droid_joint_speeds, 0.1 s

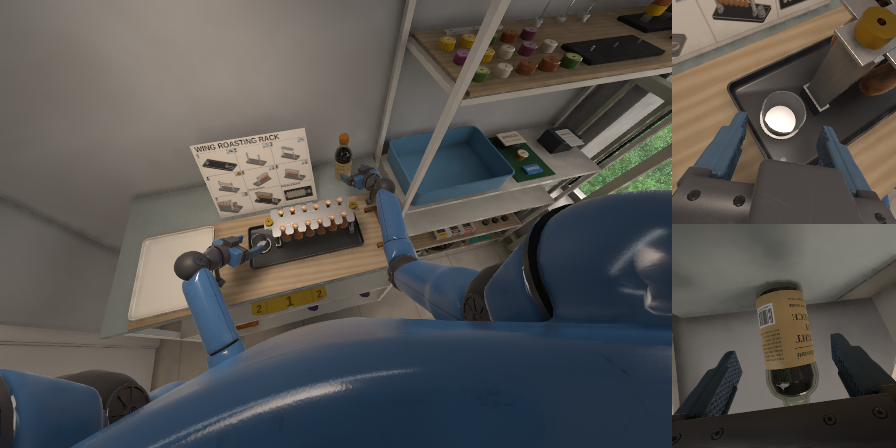R joints 11 18 72 40 -37 -46, 728 -250 103, 85 23 -47, -26 97 0, 94. L joints 15 -8 116 34 -82 -52, 487 197 111, 52 -43 -74, -64 -77 0, 76. Torso joints 765. Base. Head -14 60. Camera 95 -16 824, 49 -12 -87, -24 -97 0

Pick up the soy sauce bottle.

[-0.15, 0.64, -1.16, 0.37, 0.49, -0.43, 0.00, 0.00, 0.01, -0.01, 0.00, 0.00, 0.00, 0.19, 0.000, 0.000, 0.000, 0.00, 0.00, 0.00]
